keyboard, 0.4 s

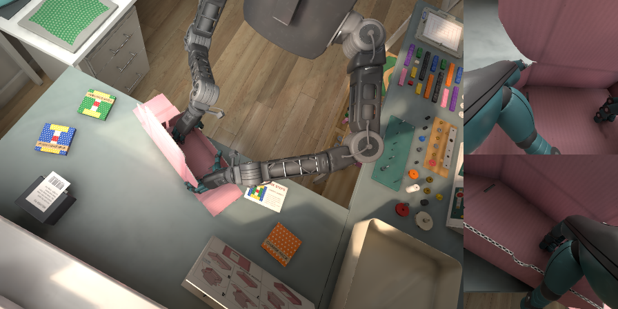R -31 1010 450, 11 99 8, -76 14 -63, 84, tips 15 -5 124, 20 92 126, 4 95 125, -12 91 122. L 18 988 310, -38 67 63, 70 -24 67, 96, tips 21 38 105, 21 -131 106, 3 -130 108, -13 -131 104. Base. Camera 1814, 12 93 34, 99 -13 0

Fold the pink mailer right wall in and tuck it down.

R> d2 r46 w7 z2 index -1 2 0 middle 0 2 0 ring 0 8 0 L> thumb -5 -2 0 index -1 1 0 middle 0 1 1
